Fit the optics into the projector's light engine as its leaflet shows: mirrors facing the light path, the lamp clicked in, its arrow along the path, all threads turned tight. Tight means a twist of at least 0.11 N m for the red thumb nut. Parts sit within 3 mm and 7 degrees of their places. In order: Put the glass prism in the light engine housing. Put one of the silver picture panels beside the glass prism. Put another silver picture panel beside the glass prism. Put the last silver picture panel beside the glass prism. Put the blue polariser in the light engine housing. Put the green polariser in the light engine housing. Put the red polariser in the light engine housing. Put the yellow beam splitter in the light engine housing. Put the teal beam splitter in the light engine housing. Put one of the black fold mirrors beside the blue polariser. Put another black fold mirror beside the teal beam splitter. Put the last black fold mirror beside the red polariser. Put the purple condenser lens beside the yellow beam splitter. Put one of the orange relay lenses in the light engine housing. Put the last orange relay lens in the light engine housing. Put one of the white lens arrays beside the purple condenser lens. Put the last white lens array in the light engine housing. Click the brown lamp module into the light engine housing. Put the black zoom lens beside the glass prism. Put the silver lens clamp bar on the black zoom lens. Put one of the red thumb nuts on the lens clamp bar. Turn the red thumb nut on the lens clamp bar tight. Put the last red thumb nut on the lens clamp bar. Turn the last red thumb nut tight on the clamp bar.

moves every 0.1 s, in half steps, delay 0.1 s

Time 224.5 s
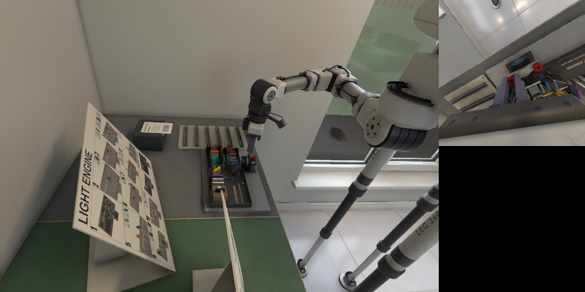C537 R542634423500600499473499404014e619575470

R500500500500618500500
R499500498500620500500e498498501
R499500498500620500500
R499500498498618501500e500498500
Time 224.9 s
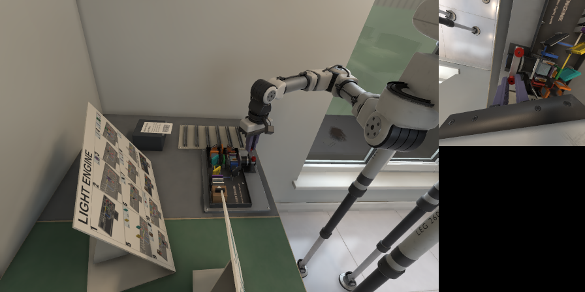C537 R542634423500600500410500456014e619575470

R499500498498618501500
R499500498498618501500
R496500498498618501500e498500501
R496500498500618500500
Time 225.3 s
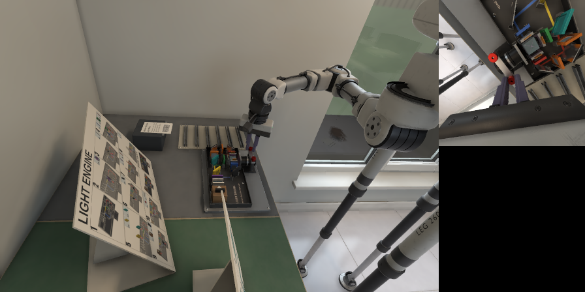C537 R542634423500600500407500538014e620575470

R496500498500618500500
R496500498498620501500e500502500
R494500499499620503500
R494500499499618503500
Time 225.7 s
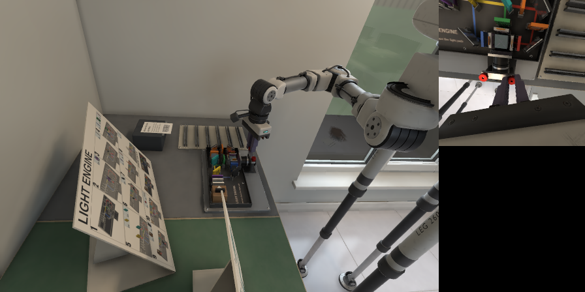C537 R543634423501600499467501594014e619575470

R496500501499618503500e499500498
R496500501501618502500
R496500501501618502500
R496500501501620502500e497502499
